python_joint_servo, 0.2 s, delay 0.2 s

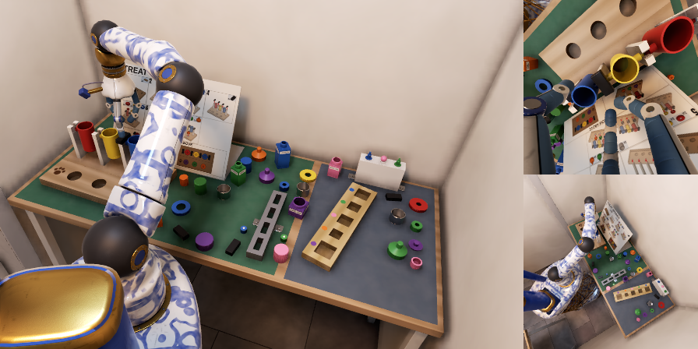R joints -148 -57 -103 78 -55 85 42, 592 66 198, 2 1 -100, 100 -3 2, 46, tips 0 -66 146, 12 7 146, -11 6 146. Torso joints 530. Base. Camera -406 -178 838, 74 -13 -66, -13 -99 5
arm.servo_j([-2.577, -0.989, -1.792, 1.356, -0.965, 1.488, 0.734])
arm.gripper.move(0.046)
arm.move_thumb(0.000, -0.066, 0.146)
arm.move_index(0.012, 0.007, 0.146)
arm.move_middle(-0.011, 0.006, 0.146)
torso.move(0.530)
base.move(0.000, 0.000, 0.000)

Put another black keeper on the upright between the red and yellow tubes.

arm.servo_j([-2.577, -0.989, -1.793, 1.357, -0.966, 1.488, 0.734])
arm.move_middle(-0.011, 0.007, 0.147)
base.move(-0.006, -0.028, -0.036)
